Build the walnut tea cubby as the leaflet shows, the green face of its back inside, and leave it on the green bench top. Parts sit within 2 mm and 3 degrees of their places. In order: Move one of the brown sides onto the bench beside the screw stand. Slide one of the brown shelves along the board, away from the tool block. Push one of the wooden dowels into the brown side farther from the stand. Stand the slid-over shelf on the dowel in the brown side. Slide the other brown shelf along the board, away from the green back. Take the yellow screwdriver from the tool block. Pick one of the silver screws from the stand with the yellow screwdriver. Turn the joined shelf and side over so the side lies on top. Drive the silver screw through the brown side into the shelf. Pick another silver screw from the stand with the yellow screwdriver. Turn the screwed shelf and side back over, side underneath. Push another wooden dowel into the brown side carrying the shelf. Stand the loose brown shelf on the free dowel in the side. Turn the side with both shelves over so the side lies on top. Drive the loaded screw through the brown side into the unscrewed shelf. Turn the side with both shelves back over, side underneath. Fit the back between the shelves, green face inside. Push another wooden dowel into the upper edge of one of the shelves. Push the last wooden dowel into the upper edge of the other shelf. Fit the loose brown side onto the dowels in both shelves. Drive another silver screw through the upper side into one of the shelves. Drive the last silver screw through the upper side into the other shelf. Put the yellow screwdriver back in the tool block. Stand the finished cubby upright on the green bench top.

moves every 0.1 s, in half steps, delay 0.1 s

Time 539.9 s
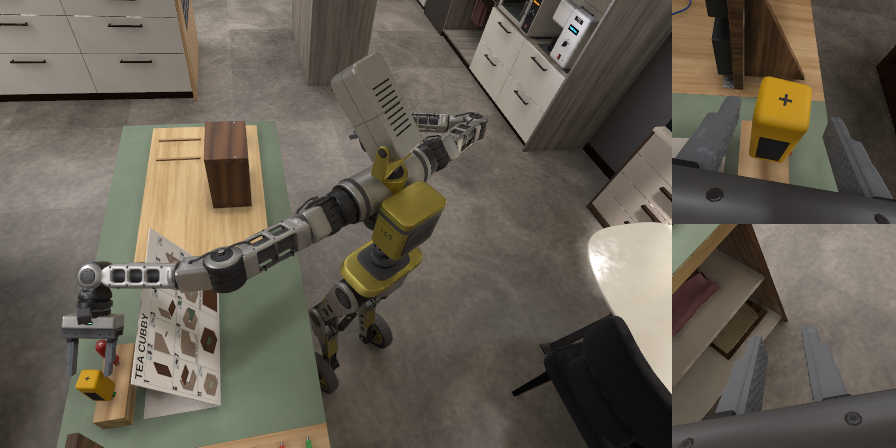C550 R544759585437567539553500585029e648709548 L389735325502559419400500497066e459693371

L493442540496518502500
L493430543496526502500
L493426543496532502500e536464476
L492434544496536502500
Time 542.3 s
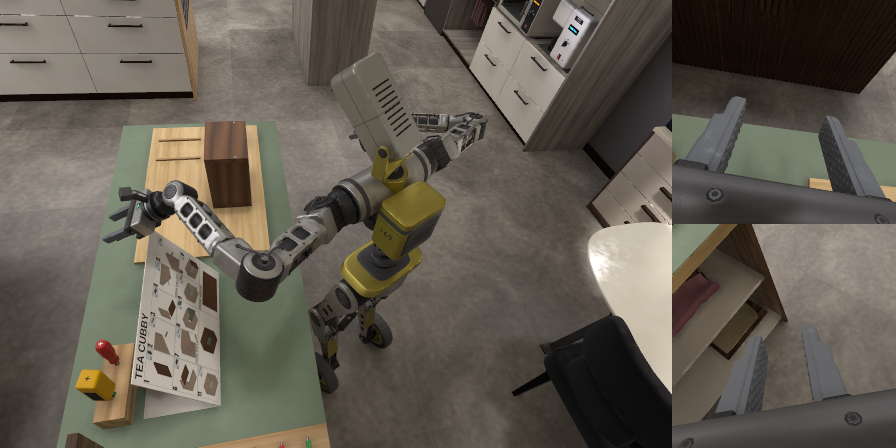C550 R544759585437567539553500585029e648709548 L382705406414551491490500600059e479678359

L525502609501528499496
L526502608501526499500
L526502608499526499496
L527502606499526499500
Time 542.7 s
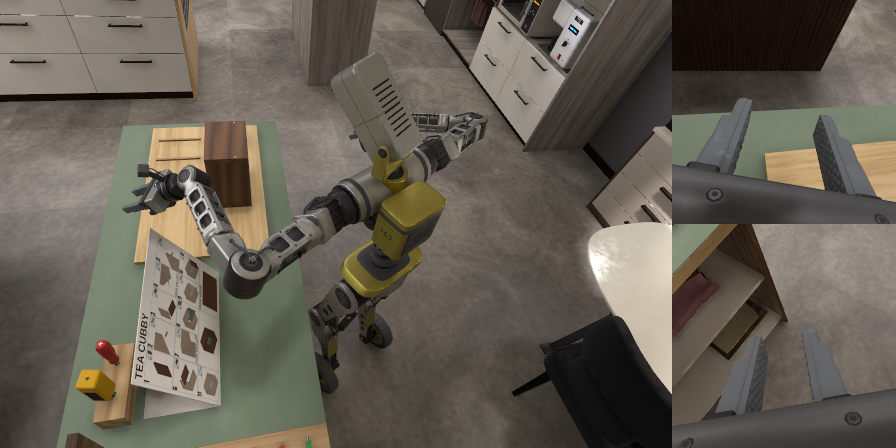C550 R544759585437567539553500585029e648709548 L387705433415551512514500599046e468684364

L529504608501526499496
L529502608501526499500
L527502604500524500500
L521502587500520500500
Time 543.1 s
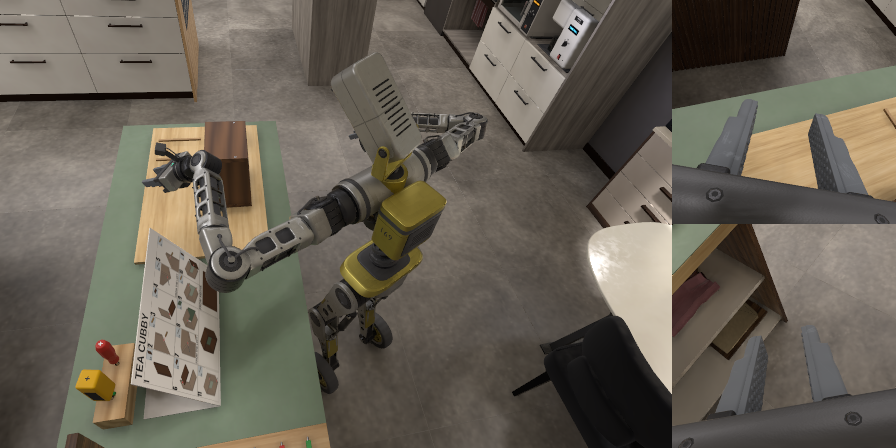C550 R544759585437567539553500585029e648709548 L393706453419552526531500595042e459693372

L517500564500516500500
L510498534
L503500511500502500500
hold
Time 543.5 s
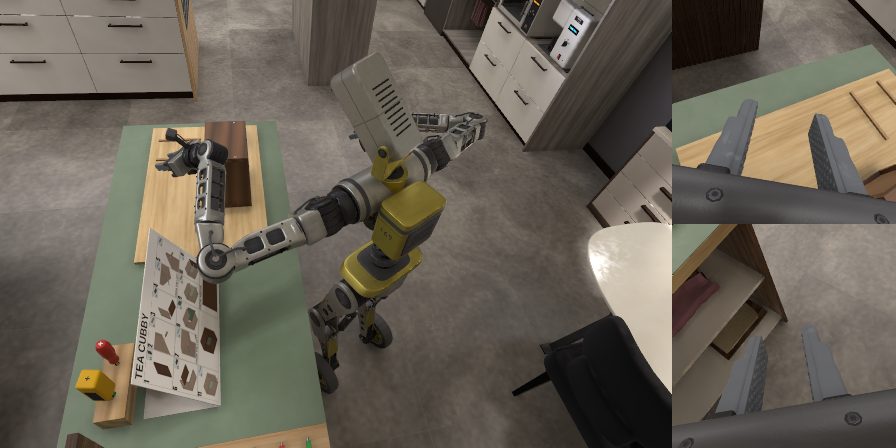C550 R544759585437567539553500585029e648709548 L396706467423553535542500591042e450704382

hold
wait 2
L499502499
hold
hold
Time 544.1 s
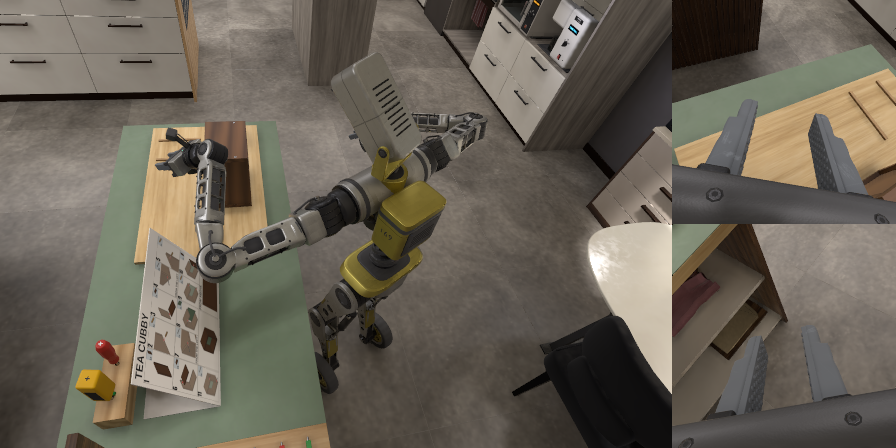C550 R544759585437567539553500585029e648709548 L396706468423553535542500591042e450704382

hold
B500500502
B498500510
B496500523
R499498499 L501500496 B494500535
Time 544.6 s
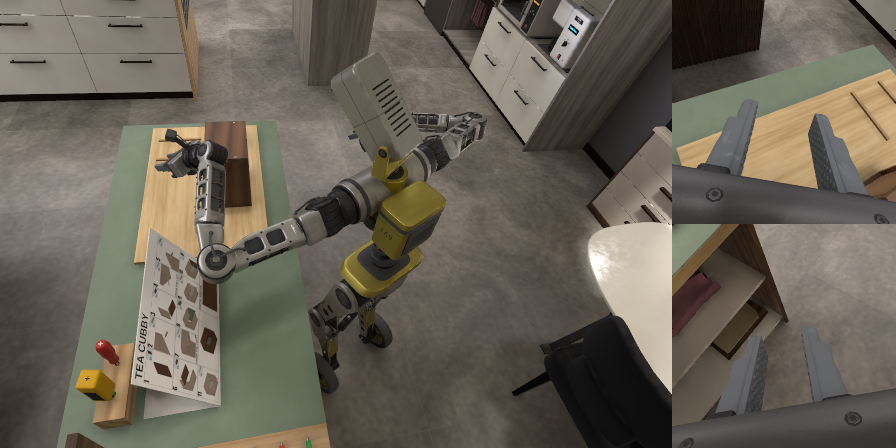C550 R543759585437567538552500585029e647709549 L396706466422553534541500591042e451704381

B493500545
R499500499 B491499554
B490499563
R499500499 L501500499 B489499569
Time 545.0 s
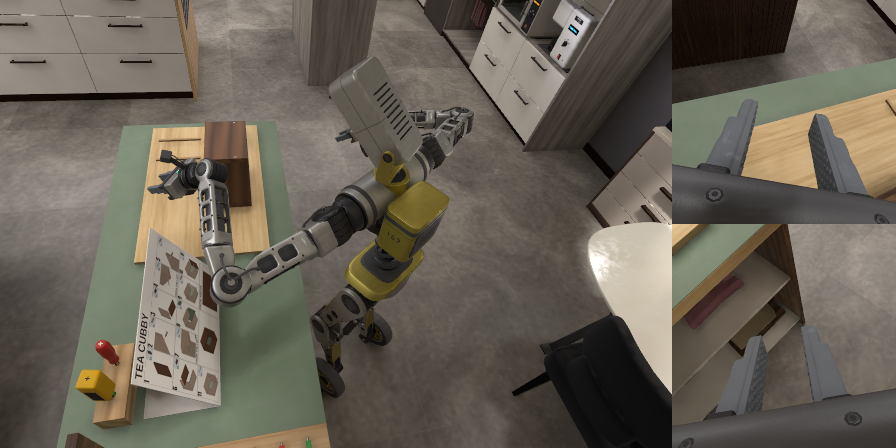C550 R527759579432567530541500591029e635710557 L397706441418553524528500596042e463704364

L500500497 B488499573
B487499576
B487500578
B488500577
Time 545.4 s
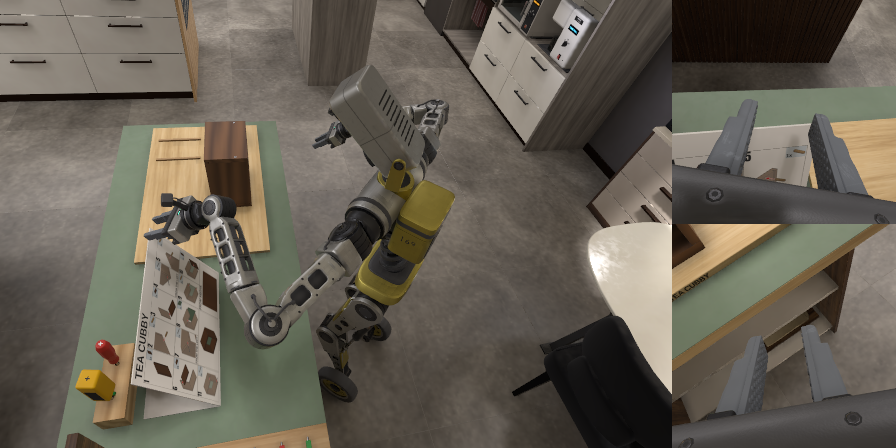C550 R503759564428567514520500598029e613710566 L407706401415553506507500600042e488703340

B488499573
B489499568
B490499562
B491499554
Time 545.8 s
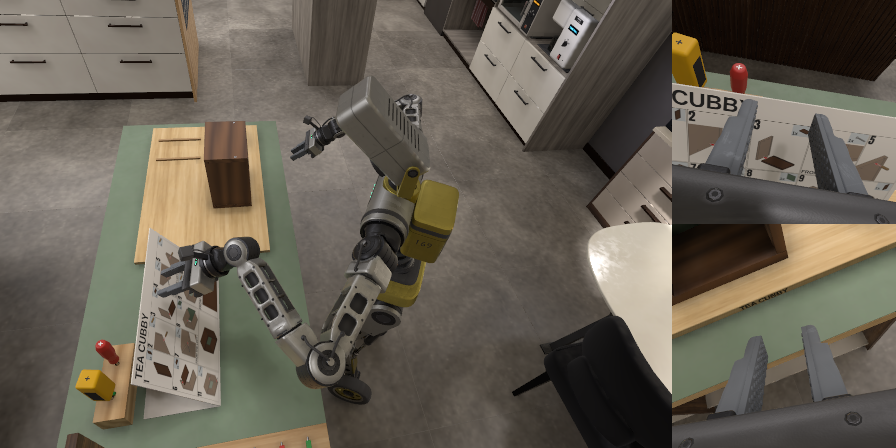C550 R482759544426567498497500600029e589710570 L425706363416553487485500599042e518703322

B492500545
R501500501 B494500535
R501500501 L499500501 B497500523
L497500503 B499500511
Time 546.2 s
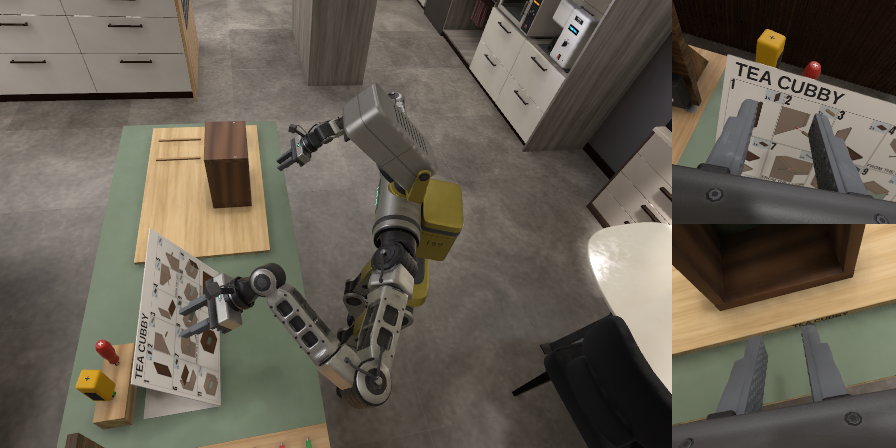C550 R472759529427567488483500599029e574710570 L441706342419553475471500596042e539703314

R500502503 L496500504 B495500509
B485500520
L506498497 B472499538
B461498553
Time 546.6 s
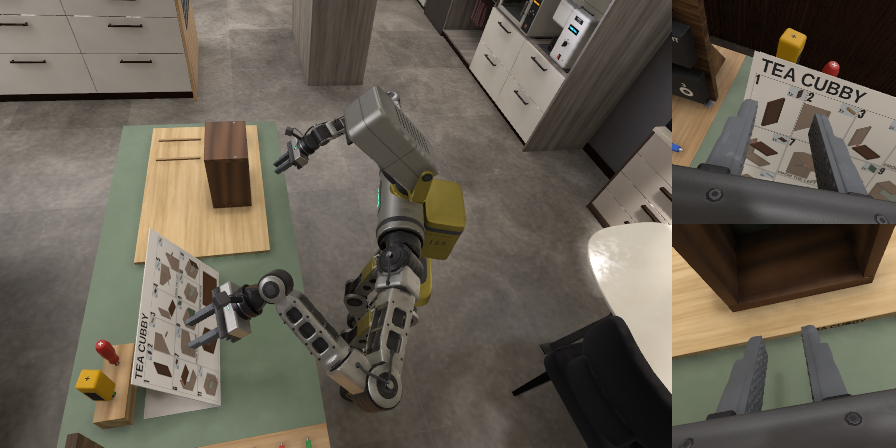C550 R471759524428568484479500598029e572709570 L447707336420553471466500594042e546704313

R503496497 B455498561
L503498500 B454498562
R499500499 B459498557
B467498545
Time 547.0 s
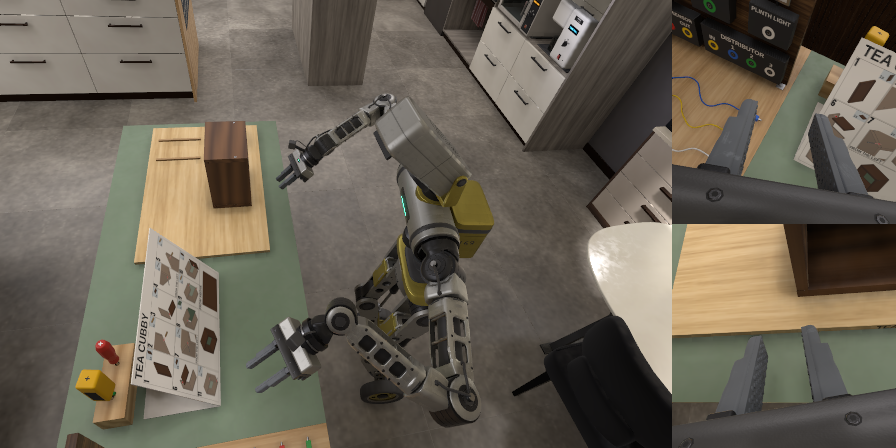C550 R478759500432567471460500592029e566710564 L491706311427553456449500586042e597704308

R497502503 B479499529
L494502503 B492499512
R497502503 L493504502
hold
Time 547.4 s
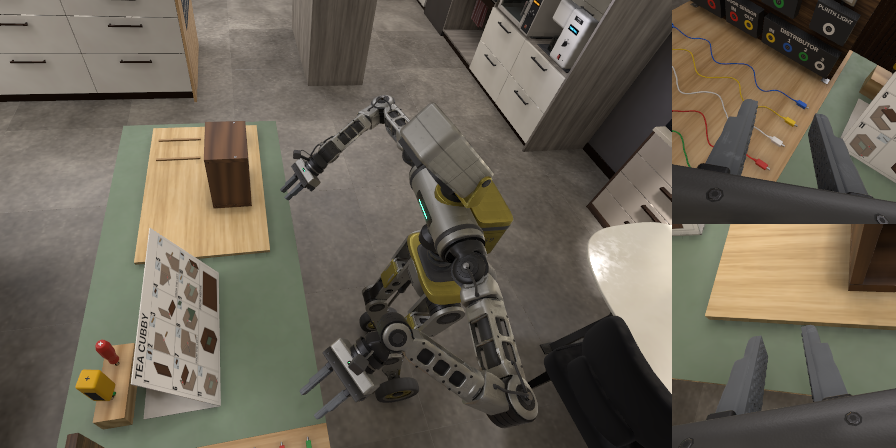C550 R481758492434567466454500589029e565710563 L510706305430552451442500582042e610704309

hold
L503498500
hold
R500502500
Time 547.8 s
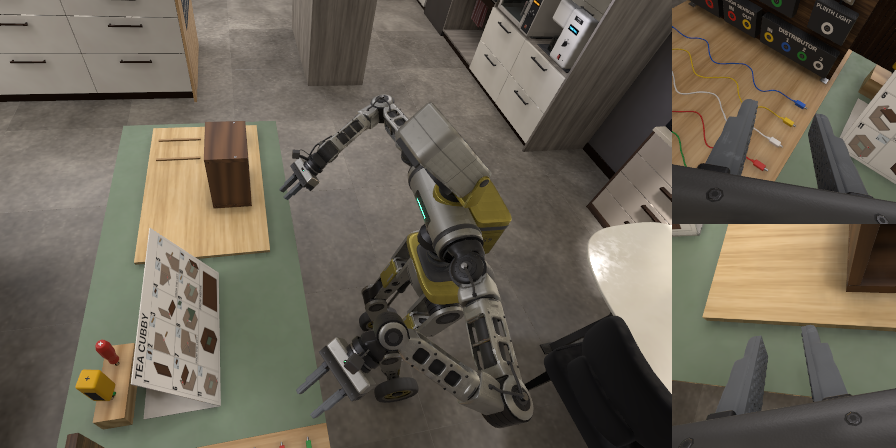C550 R481759493434567466454500589029e565709563 L508706306430553451443500582042e609704309

hold
hold
hold
R492498503498502509503
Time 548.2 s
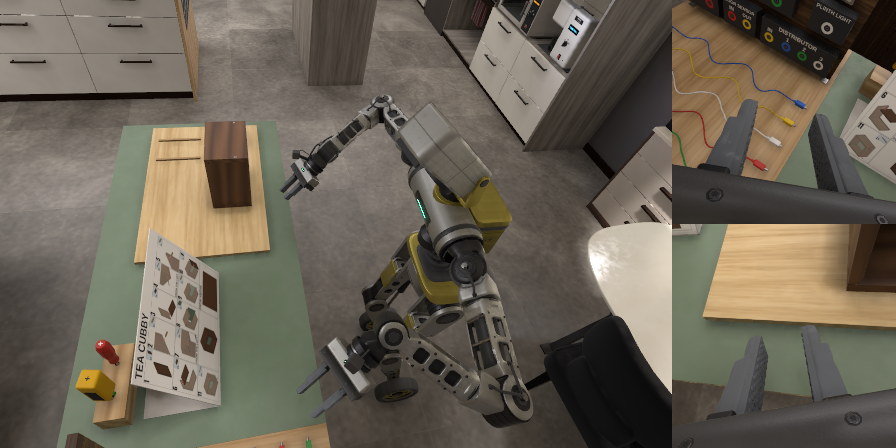C550 R481759493434567466454500589029e565709563 L508706306430553451443500582042e609704309

R481496509494506516504
R471494514493510523500
R465492517490514529500
R464490516490514532500
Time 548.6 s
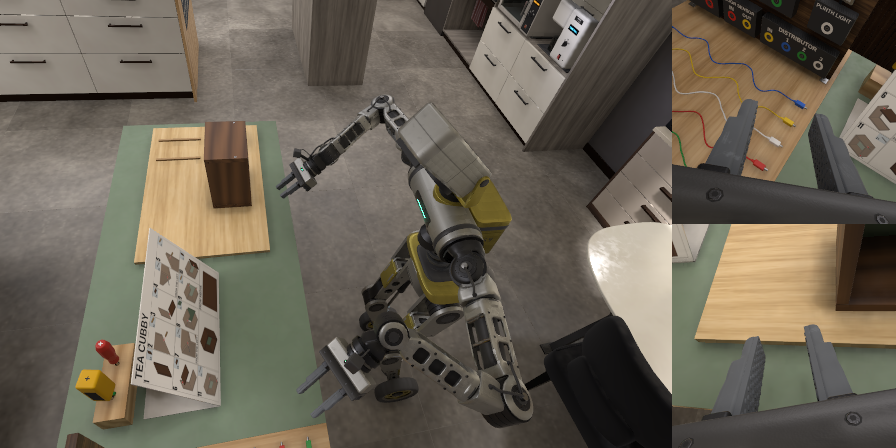C550 R475758495422554467460498592033e566710564 L508706306430553451443500582042e609704309

R465490517489512533504
R465490517489512533500
R464490519489512533500
R464488519489514533500
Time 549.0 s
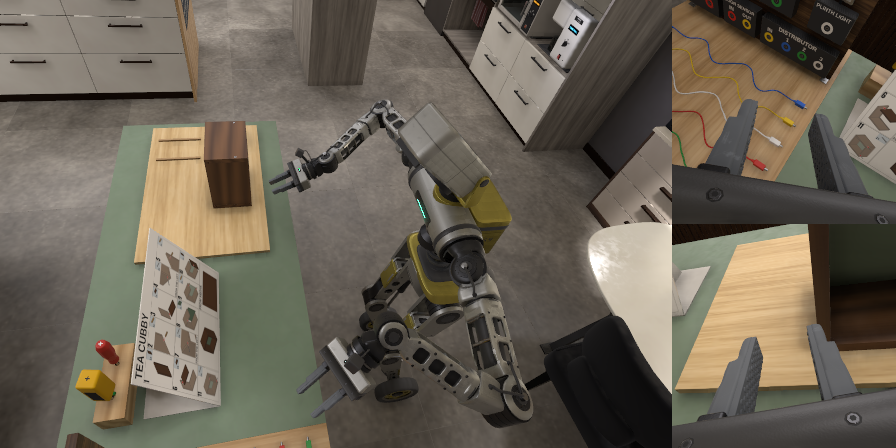C550 R467756499409531472469497595037e567717563 L508706306430553451443500582042e609704309

R467488518489514533503
R467488518489512533500
R465488517490512532500
R462492509493510523500
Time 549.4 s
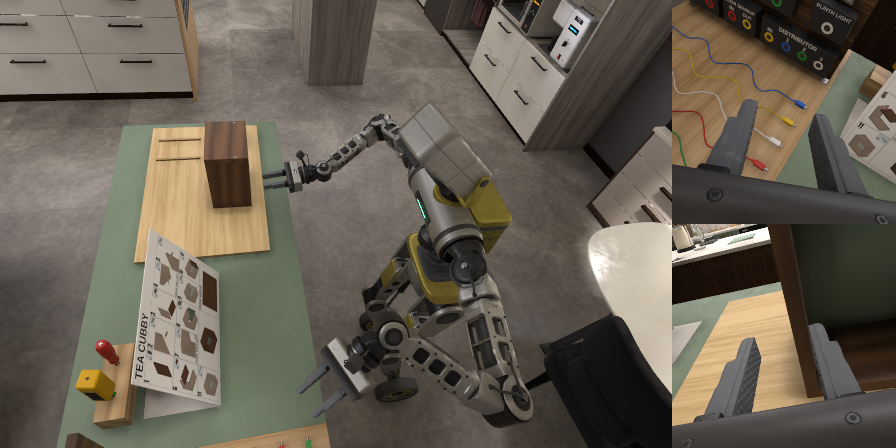C550 R461754503403509478478499597040e568727560 L508706306430553451443500582042e609704309

R460496502496506513500
R472496498
hold
hold
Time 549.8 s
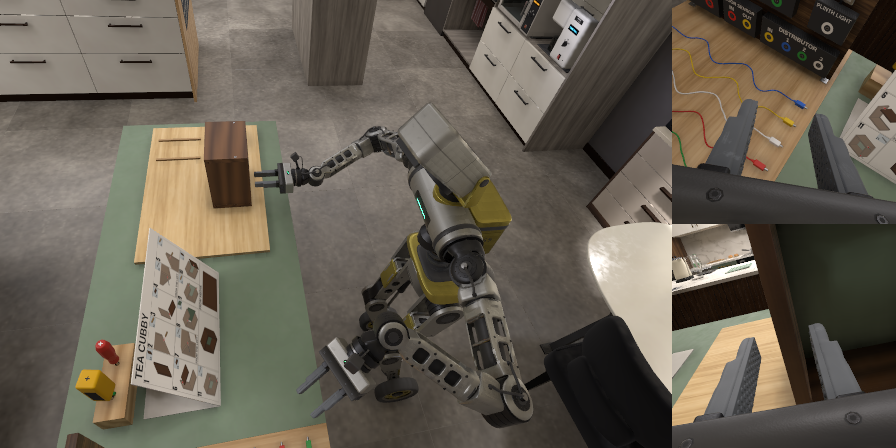C550 R454753503402500482482500598040e566737554 L508706306430553451443500582042e609704309

hold
R479500497
R457500493
R449500491
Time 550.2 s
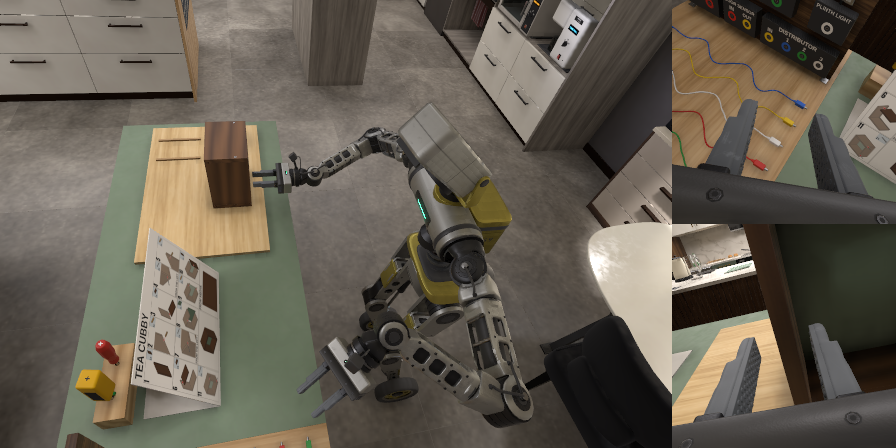C550 R450753503402500482482500598040e563739552 L508706306430553451443500582042e609704309

R449500491
R449498491
R450500490
R450500490
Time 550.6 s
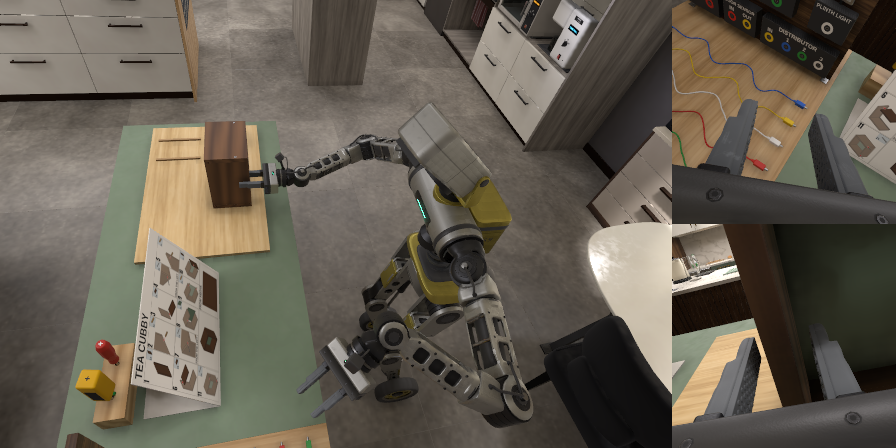C550 R440753501402500482482500598040e557742547 L508706306430553451443500582042e609704309

R453500492
R471500496
hold
hold
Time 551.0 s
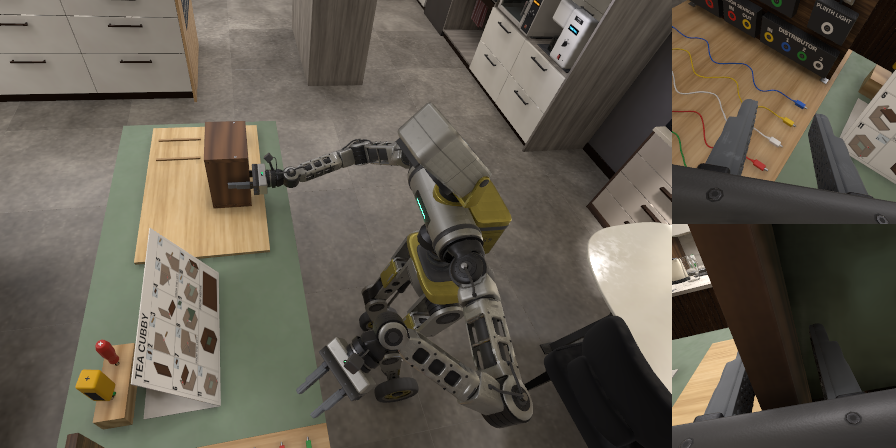C550 R432753499402500481481500598040e550744541 L508706306430553451443500582042e609704309

hold
hold
R500500500500500500460
hold
hold
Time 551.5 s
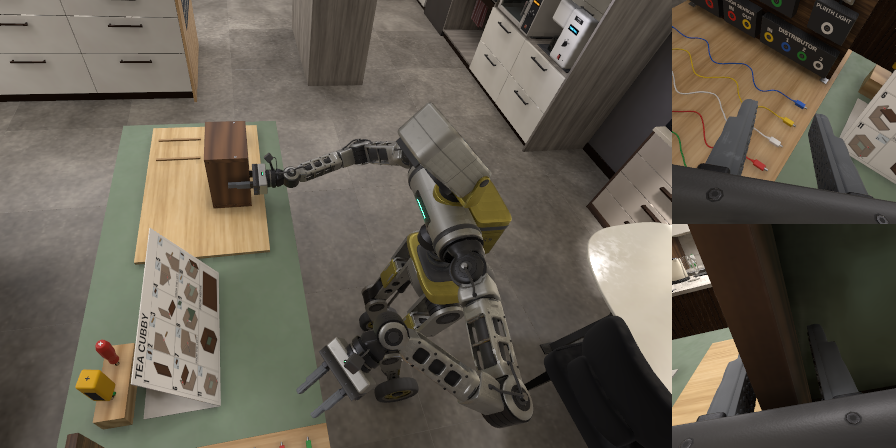C550 R432753499402500482482500598015e550744541 L508706306430553451443500582042e609704309

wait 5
R498492509494500500500
R497482519487500499500
R494466530479500497500
R492460539473500497500
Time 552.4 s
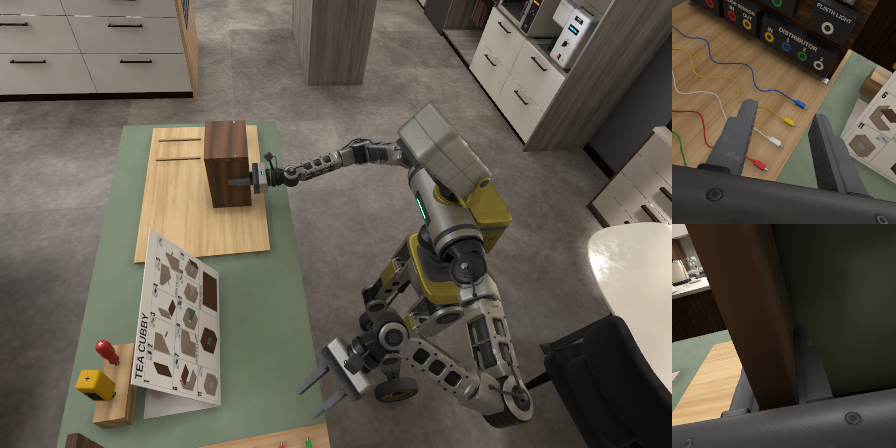C550 R432751500402500481481503598016e551743542 L508706305430553451442500582042e609704309

R492458541471500496500
R492460541471500496500
R491462543471502496500
R491466546471502496500
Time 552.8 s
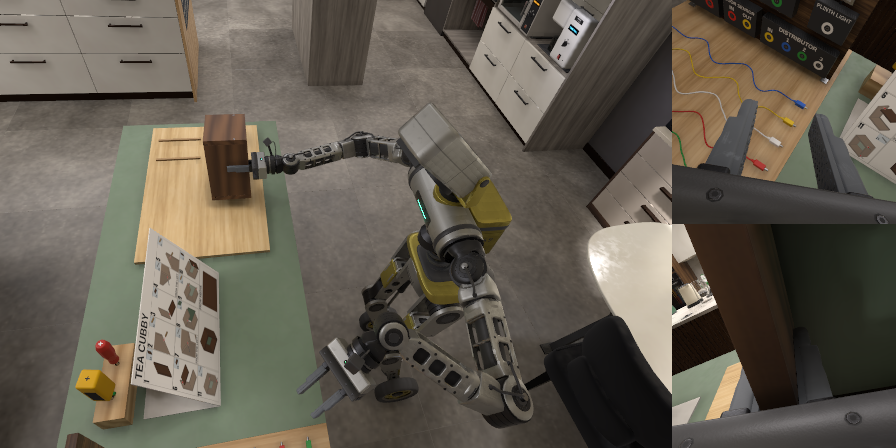C550 R431743508402500481481522596016e551738546 L508706305430553451443500582042e609704309

R489468547471502496500
R491470549471502496500
R491474549471502496500
R491478549474502496500
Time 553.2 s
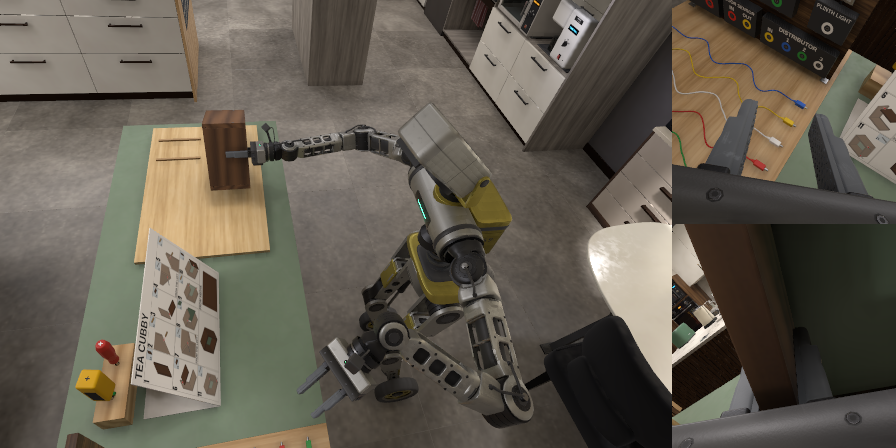C550 R429736517402500481483542589016e551733549 L508706305430553451443500582042e609704309

R491482549474502496500
R491484549474502496500
R491486551474502496500
R491488551474502496500
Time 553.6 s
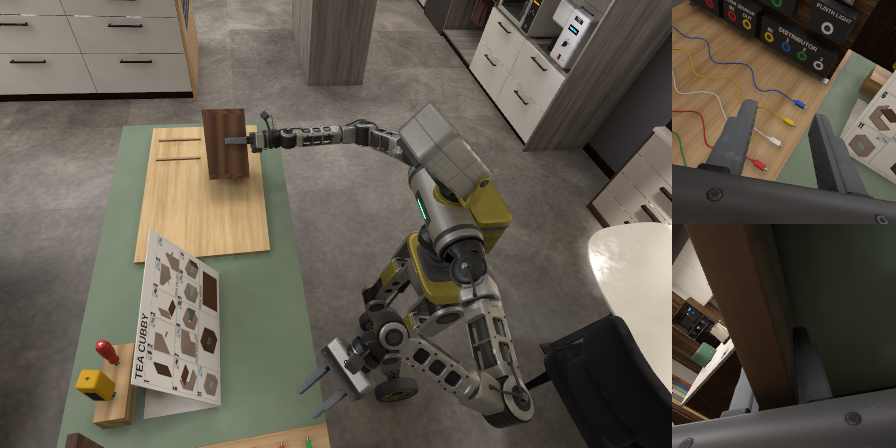C550 R427731528402500481484559579016e551729551 L508706305430553451443500582042e609704309

R491490551474502496500
R491492549474502496500
R492486539474502496500
R494476524474500496500
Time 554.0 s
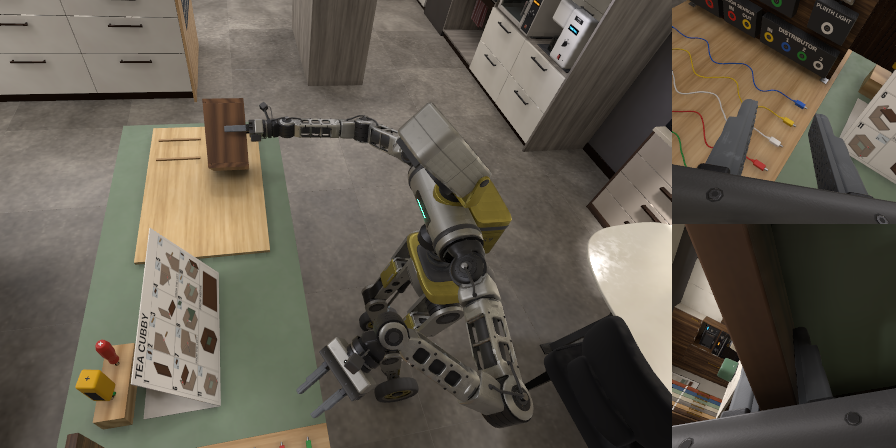C550 R425728539402500481487574566016e551726552 L508706306430553451443500582042e609704309

R500458503474500496500
R504438487476500497500
R506428478479500502500
R507436471480498504500
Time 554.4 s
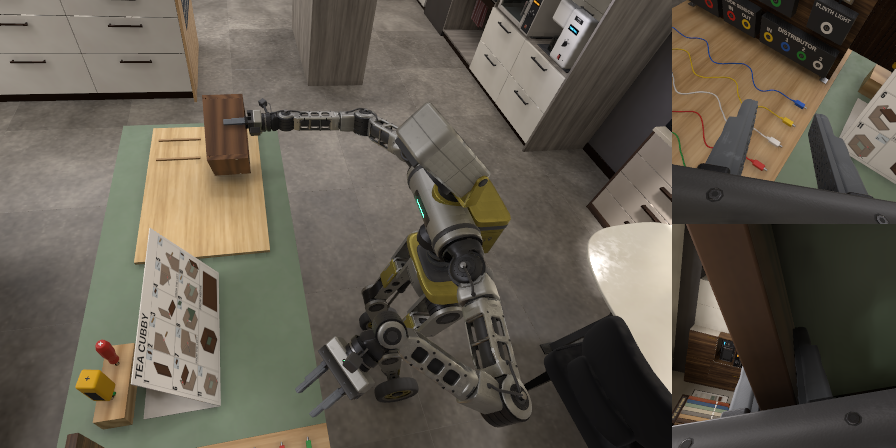C550 R424723542402503482493587549016e550718555 L507706306431553451443500582042e609704309

R508458450476498503500
R511474432470500500500
R517490407466498499500
R521496397466498499500
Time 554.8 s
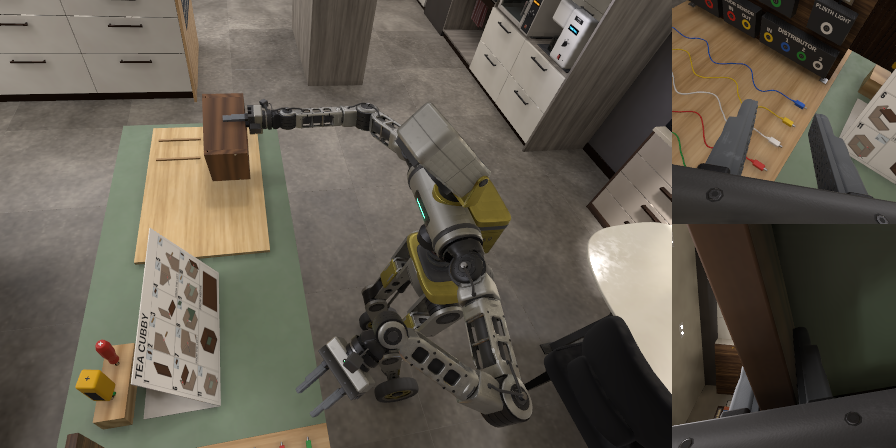C550 R426717532402501482496595530016e551715556 L507706306431553451443500582042e609704309

R525502393472496498500
R528500395477496501500
R532494397485496502500
R536492395490494502500
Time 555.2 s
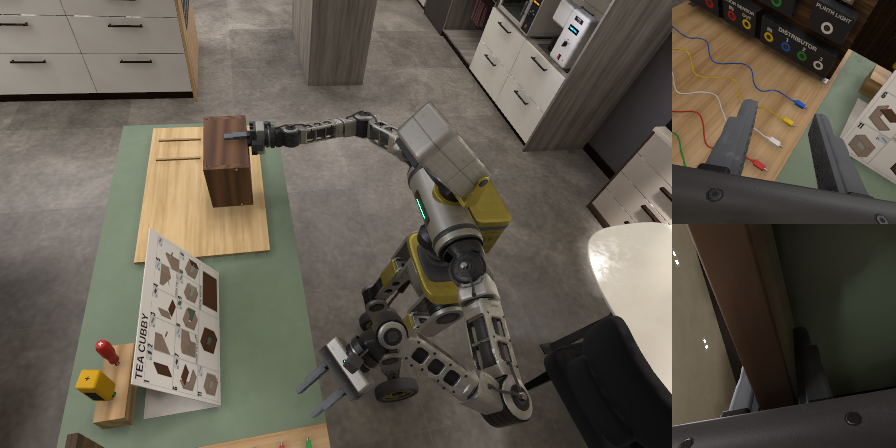C550 R431719510402501481500600508016e549723553 L507706306431553451443500582042e609704309

R540490393494494503500
R540492393496494504500
R542492395496494504500e476528467
R541492396497494503500
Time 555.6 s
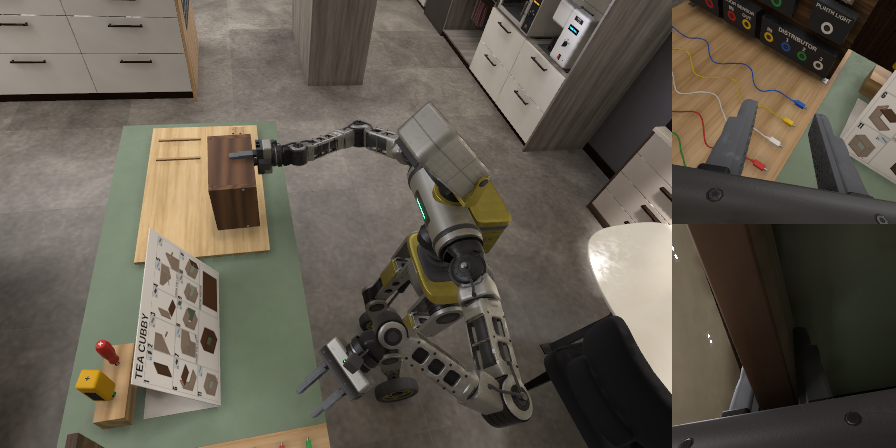C550 R440720484402501479500600504016e544731545 L508706306431553451442500582042e609704309

R542492395497492503500
R542494395
R542496395497494503500
R542496395497494503500
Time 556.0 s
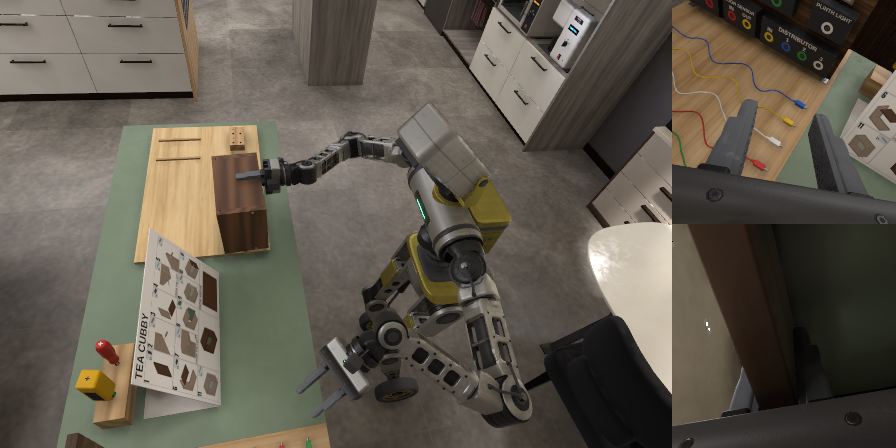C550 R448720465403501476500600503016e539736537 L508706306431553451442500582042e609704309

R543496396496492504500
R543494396494492503500
R542496398496494502500e477522422
R542496395496494502500e478518417
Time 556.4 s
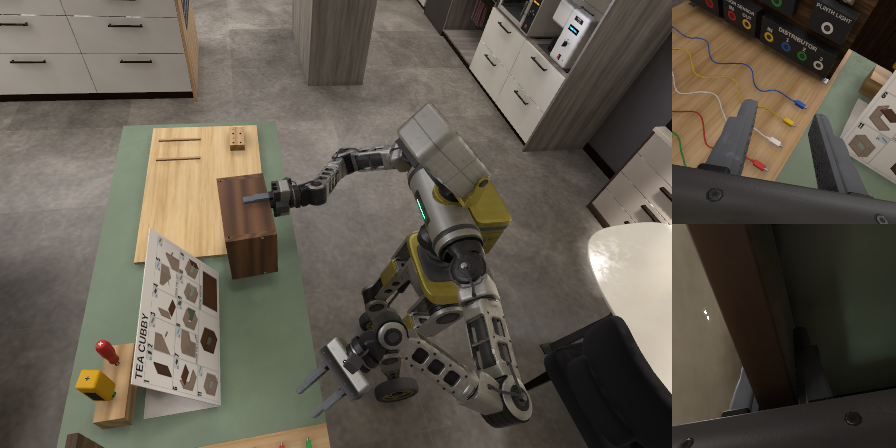C550 R458720440404501471500600502016e532744517 L508706306431553451442500582042e609704309

R543496396497494503500e483516414
R544498399496492502500e491516415
R538510408e499516424
R533528419497494503500e508518437
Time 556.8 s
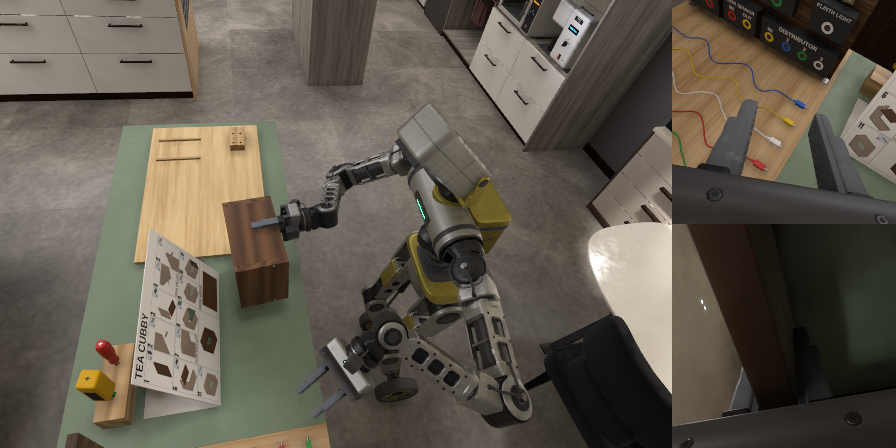C550 R466721420405500469500600501016e530747503 L508707305431553451442500582042e609704309

R522548452e517522467
R509556484e520522493
R501552501e517518505
R503536503e512512505
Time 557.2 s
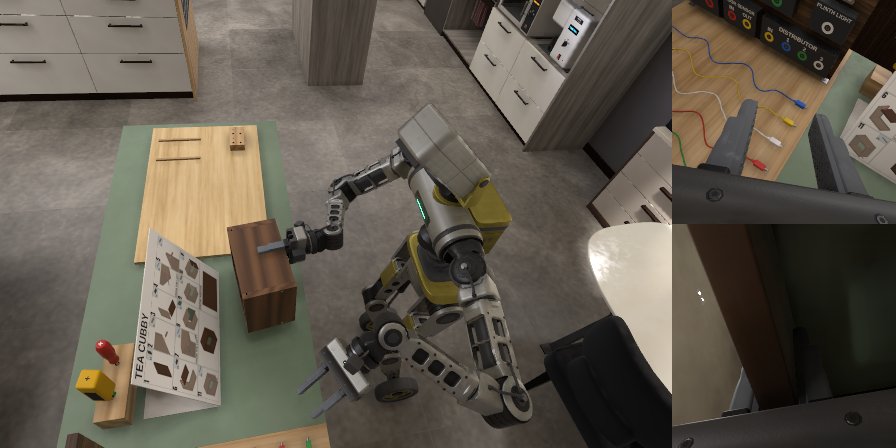C550 R470731408406500466500600500016e533752495 L508707305431553451443500582042e609704309

R504516501
hold
hold
hold
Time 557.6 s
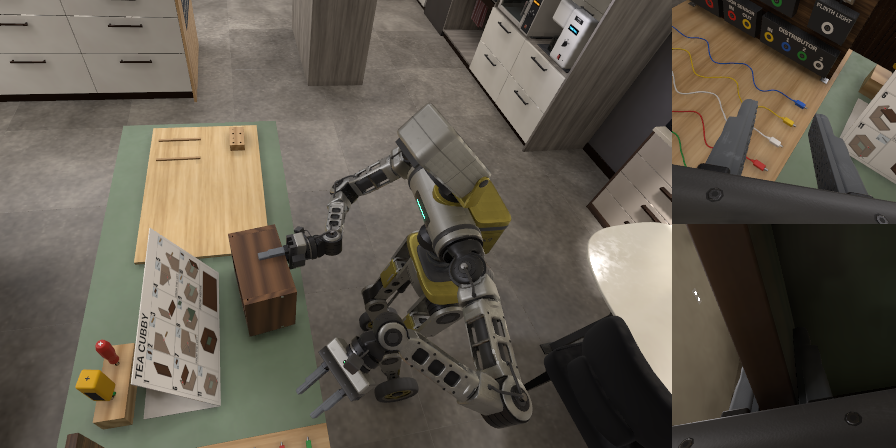C550 R471737408406500466500600501016e535753496 L508706305431553451443500582042e609704309

R500494500
hold
R503498500
R504504501
R503510503497502503500
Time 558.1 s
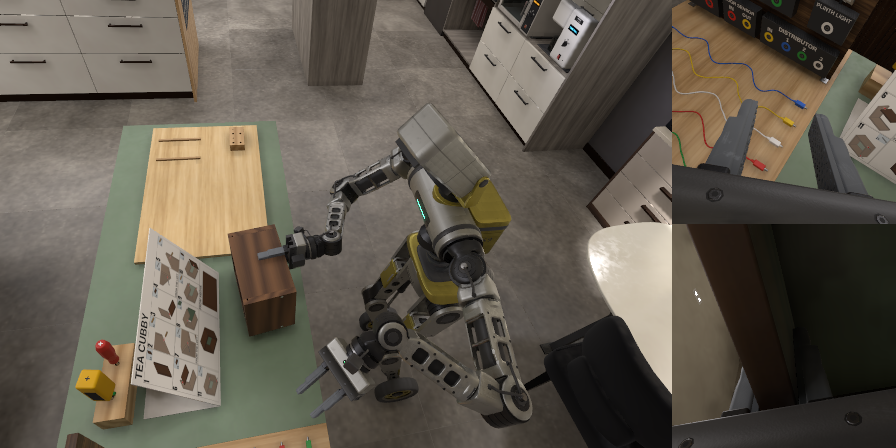C550 R470737409406500466500600500016e535753496 L508707305431553451443500582042e609704309

R501510501
R503510500
R503508500
R501504501
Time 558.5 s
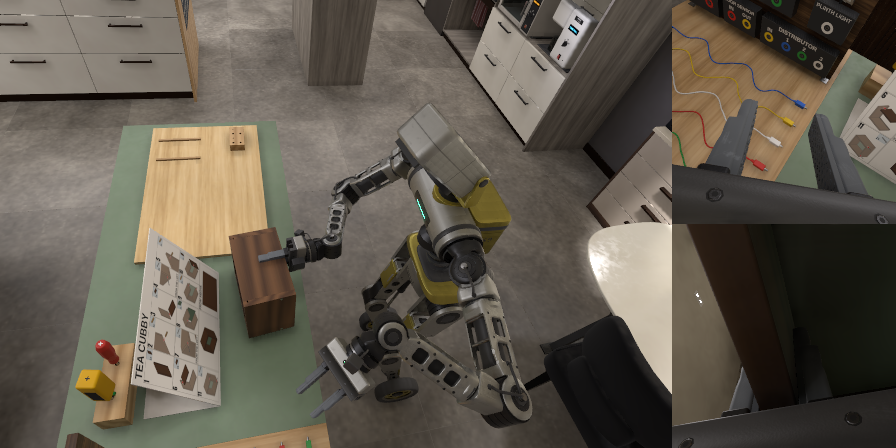C550 R471741409406500467500600500016e536755496 L508707305431553451443500582042e609704309

hold
R501498501500500500518
hold
hold
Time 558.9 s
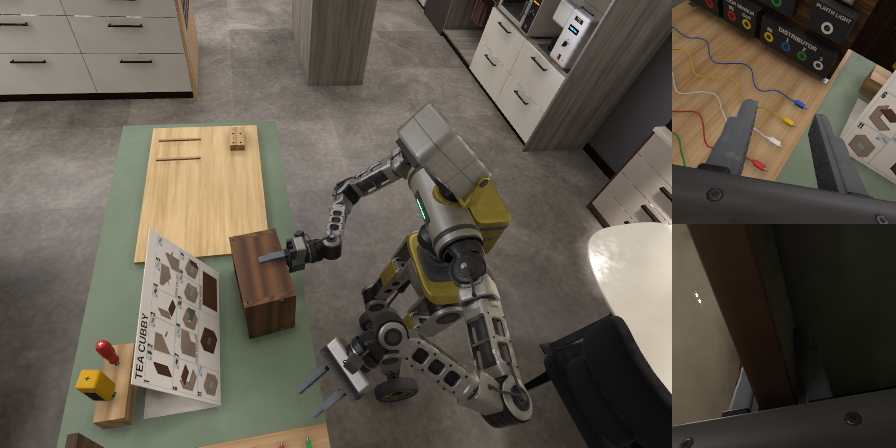C550 R470741409406499467499600500032e537755496 L508706306430553451443500582042e609704309

hold
R500508500
hold
hold
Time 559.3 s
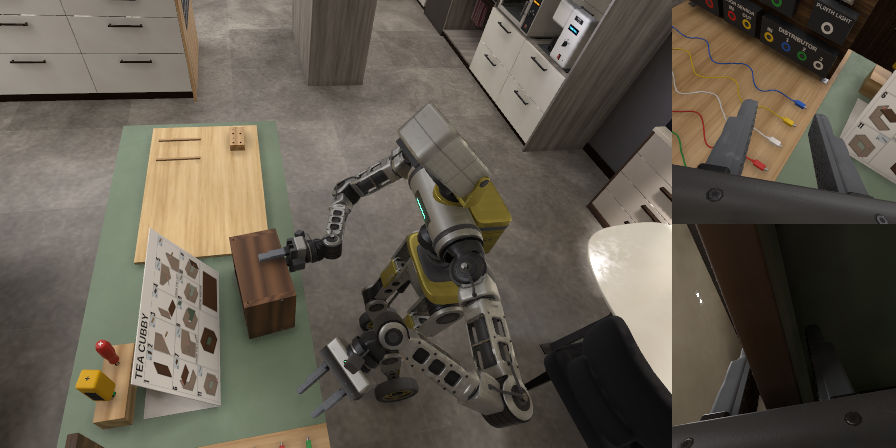C550 R471742409406499467499600500034e537755496 L508706306430553451443500582042e609704309

hold
R526502510
R553500519
R565500521
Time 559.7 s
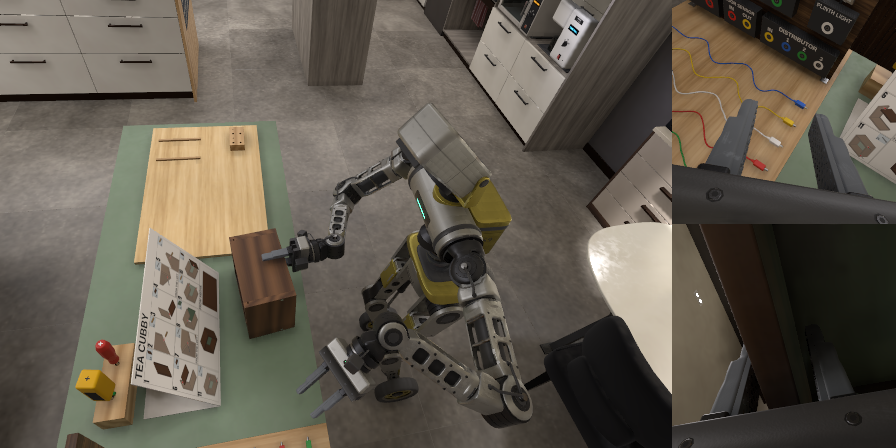C550 R475742410406500467500600500034e538756497 L508707305430553451443500582042e609704309

R562498521500500503506e521514522
R561500526e521512525
R558496531500502500521e521510527
R546484547
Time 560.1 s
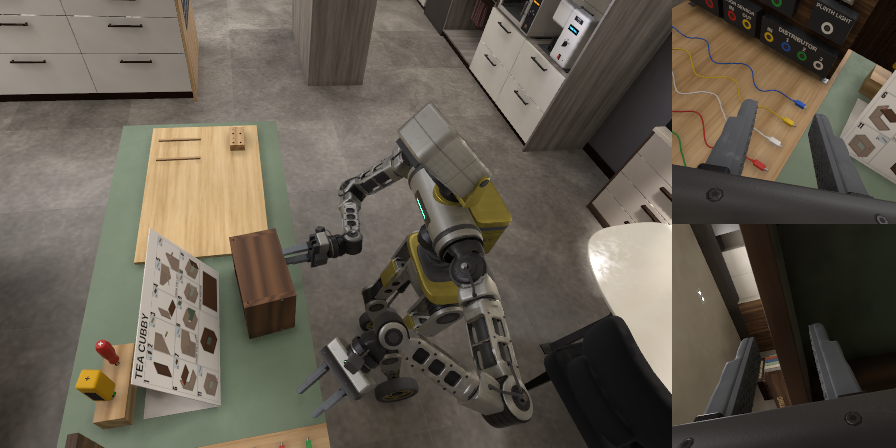C550 R488742416406499467499600500054e543759503 L508706306430553451443500582042e609704309

R533474565500500500523
R523470575
R519470574
R511478545
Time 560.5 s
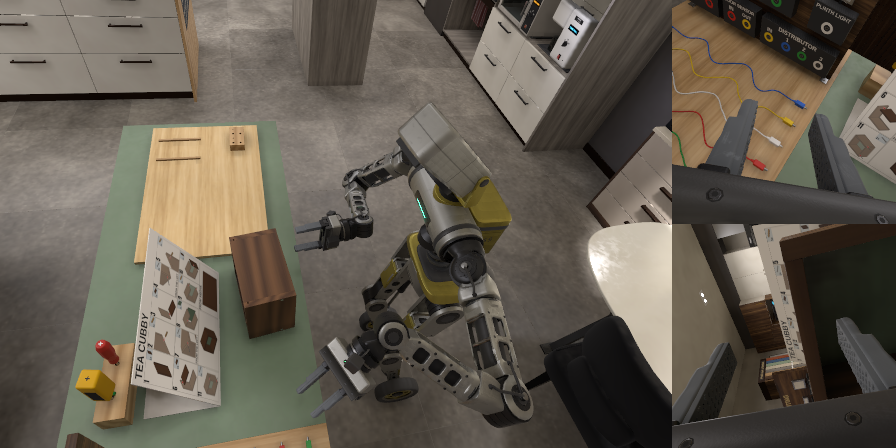C550 R496735432406499467499600500080e547758519 L508706306430553451443500582042e609704309

R502492515
hold
hold
hold
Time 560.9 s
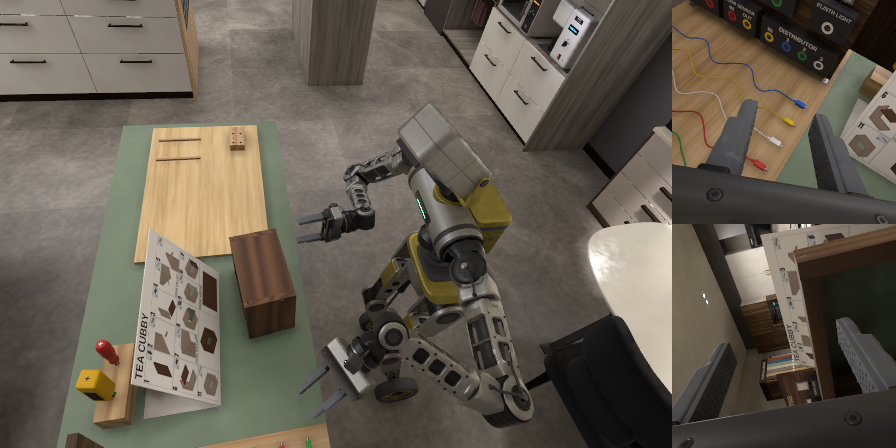C550 R496734434406499467499600500080e547757521 L508706305430553451443500582042e609704309

hold
hold
R499500499
hold
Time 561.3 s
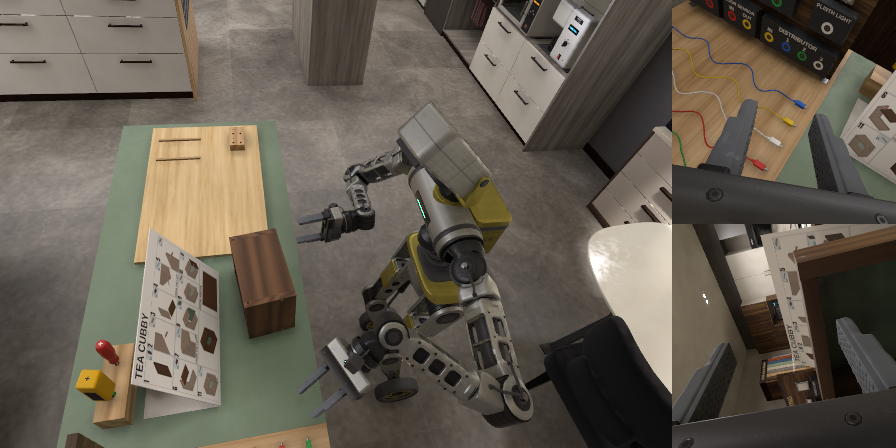C550 R496734434405499467499600500080e547757520 L508706306430553451443500582042e609704309

hold
hold
hold
hold
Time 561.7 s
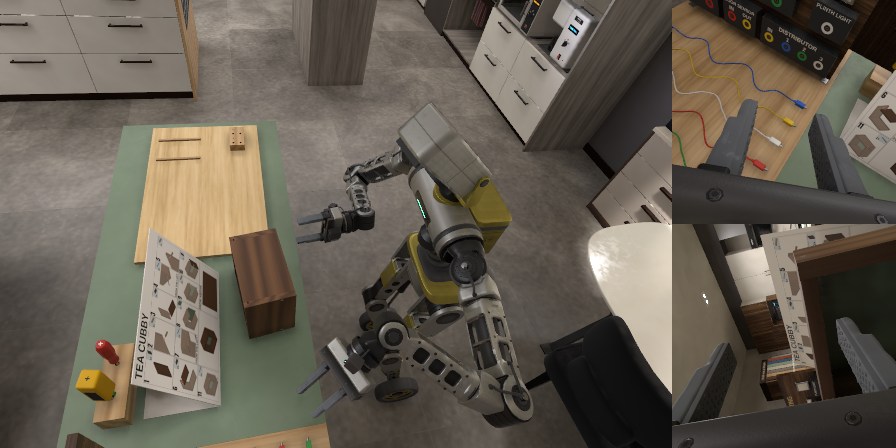C550 R496734434405499467499600500080e547757520 L508706306430553451443500582042e609704309

done
